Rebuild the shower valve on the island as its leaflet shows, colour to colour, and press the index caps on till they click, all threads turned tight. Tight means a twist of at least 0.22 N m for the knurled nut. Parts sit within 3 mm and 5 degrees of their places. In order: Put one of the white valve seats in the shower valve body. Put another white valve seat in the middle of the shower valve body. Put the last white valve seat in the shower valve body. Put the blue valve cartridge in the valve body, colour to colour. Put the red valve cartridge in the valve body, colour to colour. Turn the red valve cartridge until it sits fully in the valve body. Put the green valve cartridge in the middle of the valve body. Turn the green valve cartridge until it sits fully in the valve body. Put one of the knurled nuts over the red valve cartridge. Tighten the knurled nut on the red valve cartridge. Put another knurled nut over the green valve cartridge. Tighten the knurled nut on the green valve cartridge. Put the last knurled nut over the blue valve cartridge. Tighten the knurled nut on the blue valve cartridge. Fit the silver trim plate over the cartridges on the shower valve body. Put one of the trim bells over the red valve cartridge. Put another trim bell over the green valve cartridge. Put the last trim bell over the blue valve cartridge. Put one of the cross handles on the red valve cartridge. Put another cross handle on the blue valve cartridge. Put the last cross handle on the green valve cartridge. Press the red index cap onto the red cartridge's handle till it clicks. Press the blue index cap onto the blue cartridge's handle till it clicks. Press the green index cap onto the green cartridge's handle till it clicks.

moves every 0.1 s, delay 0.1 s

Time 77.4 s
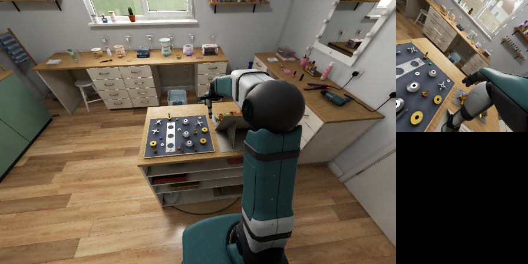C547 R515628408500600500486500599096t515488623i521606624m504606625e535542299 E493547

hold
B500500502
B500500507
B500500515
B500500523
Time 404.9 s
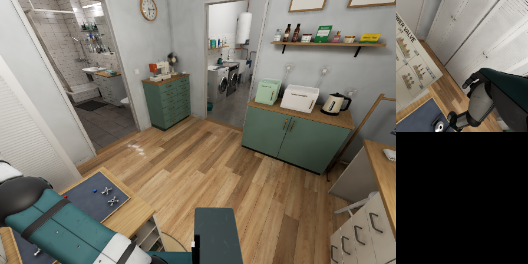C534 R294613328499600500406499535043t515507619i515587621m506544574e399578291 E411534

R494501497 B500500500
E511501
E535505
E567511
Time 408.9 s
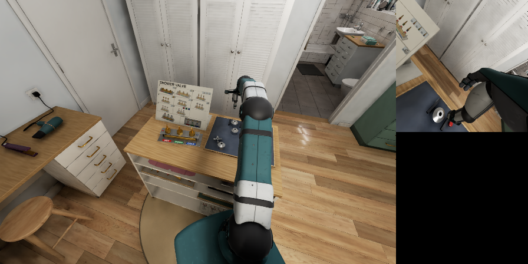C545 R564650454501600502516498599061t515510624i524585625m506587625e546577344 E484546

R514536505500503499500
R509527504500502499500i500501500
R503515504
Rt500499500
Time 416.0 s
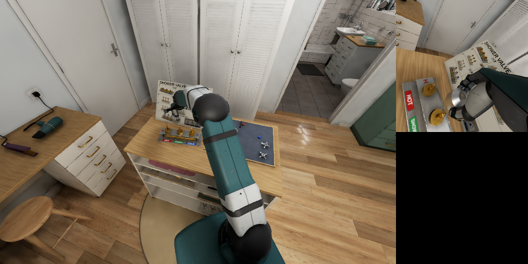C545 R455651427500600500458500591044t515516624i524575625m506576625e505567333 E484546

R463512501500495501500
R480514502500497501500
hold
hold
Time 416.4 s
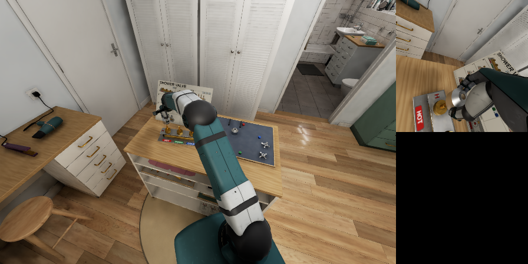C546 R448655427500600500455500589044t515516624i524575625m506576625e501572334 E484546

R500501503
hold
Rt502511498i499495499
hold
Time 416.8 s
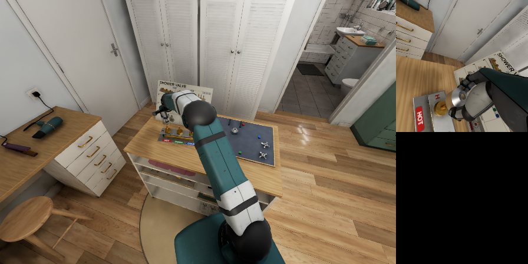C545 R447655427499600500455499589044t516517624i524575625m506576625e500572334 E484546

hold
hold
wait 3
R503501503
R505501503500500500500
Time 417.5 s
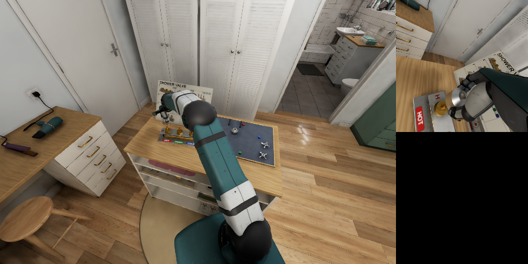C545 R448655427499600501455499589044t516517624i524575625m506576625e501572334 E484546

R505501503
hold
hold
hold
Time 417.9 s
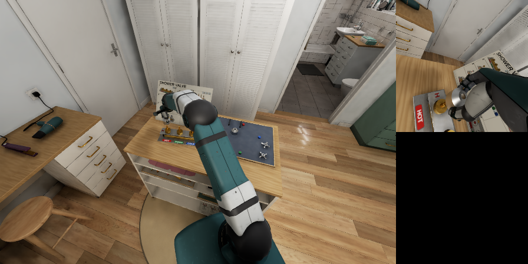C545 R449655427500600501455499589044t516517624i524575625m506576625e501571334 E484546

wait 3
Rt500511499
hold
R500505503
R498514503
R498520503500500501500
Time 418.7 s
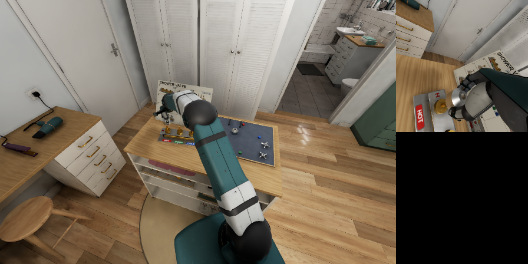C545 R448657427499600501455499589044t516517624i524575625m506576625e500572335 E484546

R499522503
R500523503
R501523504
R501523504
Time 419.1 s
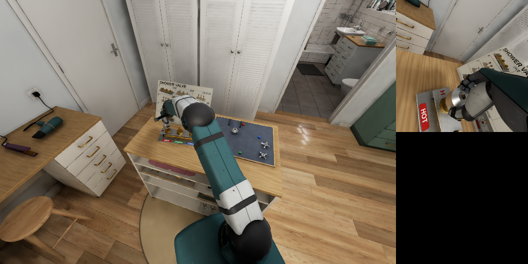C545 R448668426499600501455499589044t516517624i524575625m506576625e499576337 E484546

R501523504
R501522503
R501518504
R501512504
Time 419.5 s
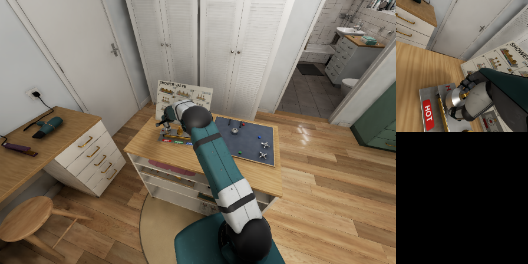C545 R448676427499600501455499589044t516517624i524575625m506576625e498581339 E484546

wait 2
R501504504t500506499i500497499m500497499
Rt500501500i500499500m500499500
Rt500498500i500502500m500502500
R501500503t500496500i500504500m500504500
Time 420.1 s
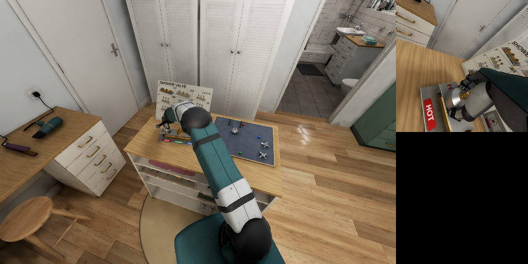C545 R448676427499600501455499589046t516515624i524576625m506576625e498581339 E484546

R501488503t500491500i500510500m500510500
R504475503i500510500m500509500
R519465501500502500500t500495500i500507500
R535463499499505500500i500502500
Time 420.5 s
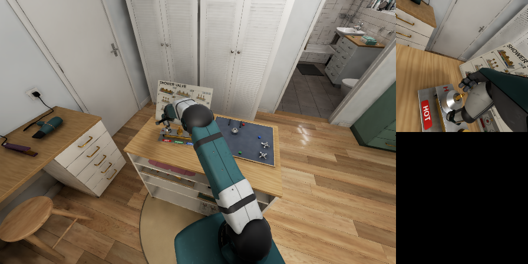C545 R451666426499600501456498590064t516507624i524586625m506586625e501574336 E484546

R552477496499507500500
R563495495500509500500
R568504495499510500500
R570505495499510499500
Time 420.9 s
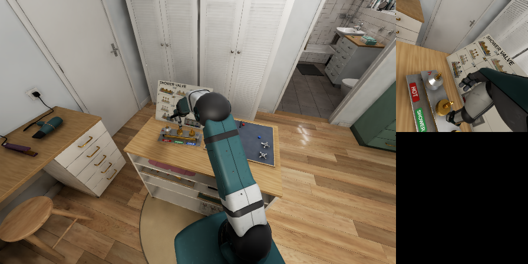C545 R476660423499600501468498595065t516507624i524586625m506586625e512562331 E484546

R570505498499511499500
R570506502499512499500
R570506506500512499500
R569506508500512499500
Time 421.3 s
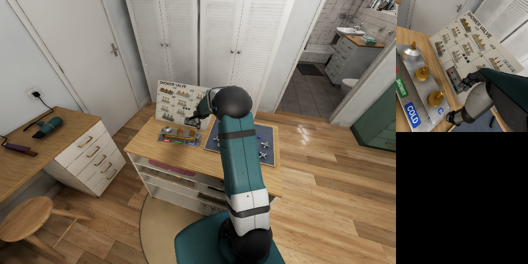C545 R506662423499600501485499599065t516507624i524586625m506586625e524558330 E484546

R568506510499512499500
R568506513499512499500
R567506516500512499500
R566505516500512499500
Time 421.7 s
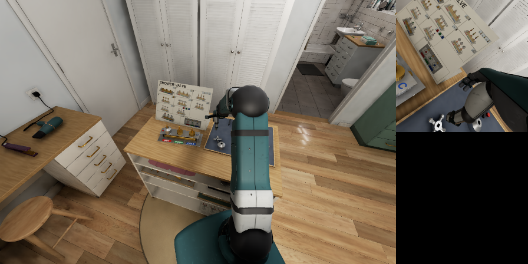C545 R540664428500600501505499600065t516507624i524586625m506586625e535560333 E484546

R564505518500511499500
R560505519500510499500
R547505516500508499500
R532504512500506499500
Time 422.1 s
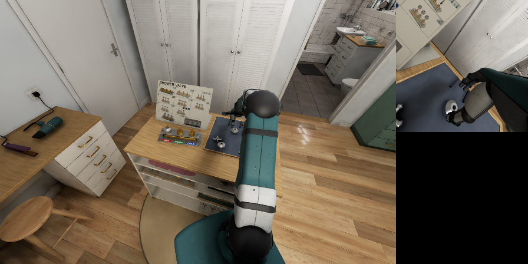C546 R562665434500600500518500598065t516507624i524586625m506586625e546566337 E484546

R515502508
hold
hold
hold
hold
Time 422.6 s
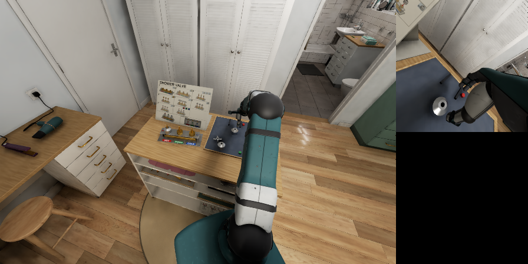C545 R567666435500600500520500598065t516507624i524586625m506586625e548568338 E484546

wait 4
R493502503
R491502503
R490502504
R491501504
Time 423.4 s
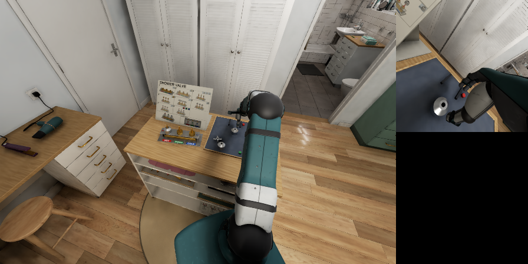C545 R566666435500600500520499598065t516507624i524586625m506586625e547568338 E484546

hold
hold
R493516503
R491530502500500499500
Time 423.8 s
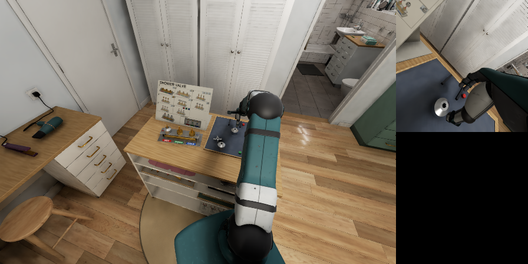C545 R566668435500600500520500598065t516507624i524586625m506586625e547569339 E484546

R491539502
R492540502
R494534502
R495524503
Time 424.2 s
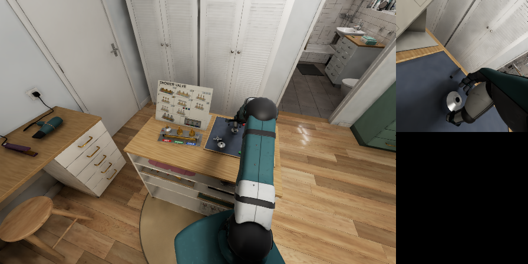C545 R565683434500600501519499598065t516507624i524586625m506586625e548576343 E484546

R495513503
hold
hold
Rt499505500i500495500m500495500
hold
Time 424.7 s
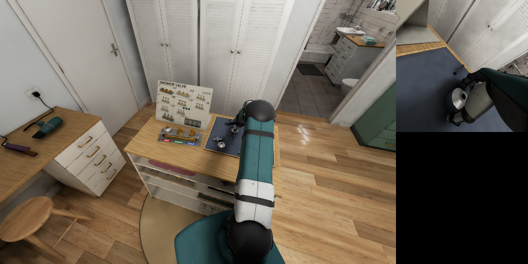C545 R565686434500600501519499598063t515507624i524585625m506586625e548578344 E484546

Rt500505500i500495500m500495500
Rt500504500i500495500m500495500
Rt500504500i500495500m500495500
Rt500504500i500495500m500495500
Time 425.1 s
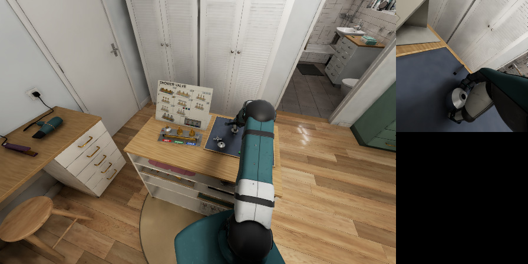C545 R565686434500600501519499598050t515513624i524578625m506579625e548578344 E484546

Rt500504500i500495500m500495500
Rt500504500i500495500m500495500
Rt500501500i499500500m501500500
Rt500505500i499499500m500499500
Rt501509499i499497499m500497499
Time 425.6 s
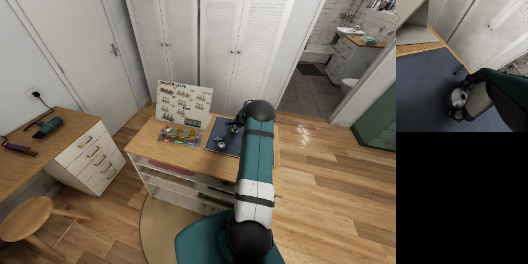C545 R565686434500600501519499598046t515515625i524575626m507576625e548578344 E484546

Rt501511498i500495499m500495498
R494500503
R493490503t500511499i500494500m500494499
R490478503499500499500t500511499i499494499
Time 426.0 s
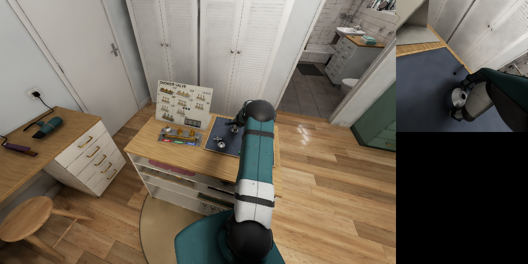C546 R564684434500600501519499598044t515516624i524575625m507575625e548577344 E484546

R475470501499497499500
R457468499500494499500
R442474498500492500500
R435481497499491500500
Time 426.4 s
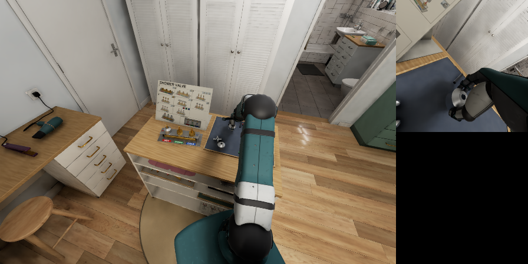C545 R553672433500600501513499599044t515516624i524574625m506575625e541567339 E484546

R433484497499490500500
R432485496500489500500
R431485495500489500500
R431485495500489500500
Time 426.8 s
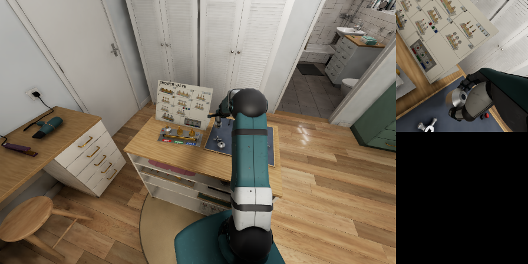C545 R526664430500600501496499600044t515516624i524574625m506575625e530562334 E484546

R432485496500489500500
R433484496500490500500
R433484495500490501500
R433485494500489500500
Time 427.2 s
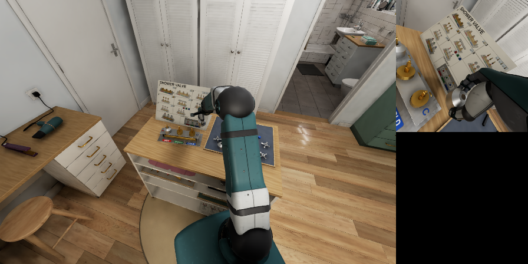C545 R499657427500600501480499598044t515516624i524574625m506575625e520559331 E484546

R435488495500489500500
R440492496500491501500
R454502497499493501500
R471512498499496500500
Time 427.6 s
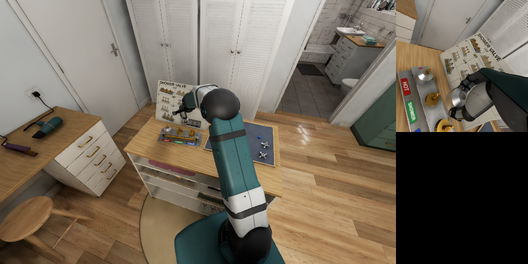C545 R473652424499600501466499594044t515516624i524574625m506575625e511561330 E484546

R486511501500498501500
R495504502
hold
hold
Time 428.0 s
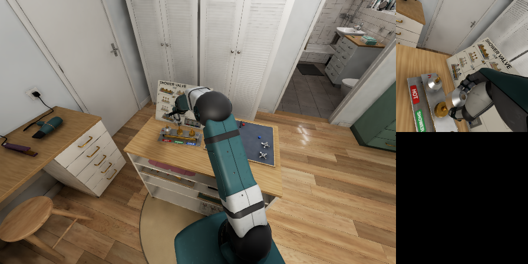C545 R467655423499600501463499593044t515516624i524574625m506575625e509562331 E484546

hold
hold
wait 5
R502502502
R504502502
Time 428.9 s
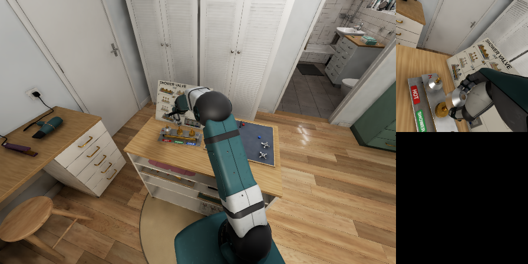C545 R468655423499600501464499593044t515516624i524574625m506575625e509562330 E484546

R505501502500500499500
hold
R501501503500500500500
hold
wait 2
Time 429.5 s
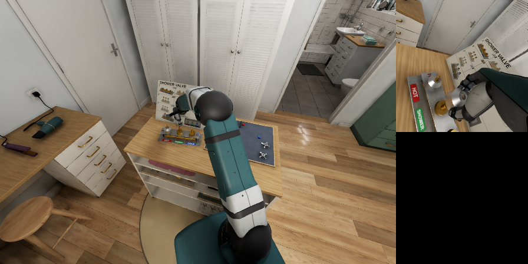C545 R469655423500600501463499593044t515516624i524574625m506575625e510562330 E484546

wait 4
R500510503500499499500
R500519503500498499500
R499523503500498499500
R500522503
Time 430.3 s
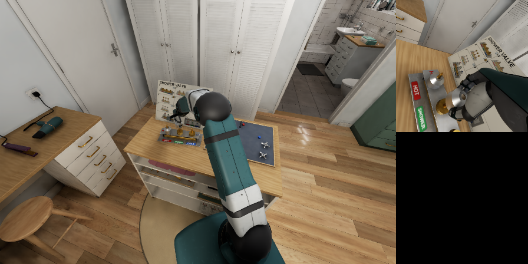C545 R469661423501600501462499592044t515516624i524574625m506575625e509565332 E484546

R500521502
R500521502
R500523502
R501523503
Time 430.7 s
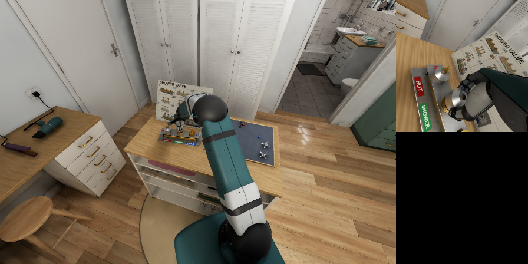C545 R468670423501600501461499592044t515516624i524574625m506575625e508569335 E484546

R501519503
R500513502
R500508502
hold
